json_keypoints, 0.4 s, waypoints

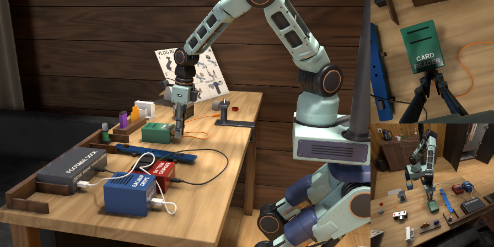R 504 9 38, 11 -1 -99, -1 -100 1, 13. Base. Camera 143 1332 506, 24 -92 -30, -97 -25 -1
{"arm": {"points": [491.5, 10.6, 157.1, 504.5, 25.8, 37.6, 504.1, -7.1, 37.9]}, "base": [0.0, 0.0, 0.000]}

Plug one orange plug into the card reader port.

{"arm": {"points": [502.4, 9.7, 153.5, 506.8, 22.3, 33.5, 507.9, -4.5, 33.7]}}
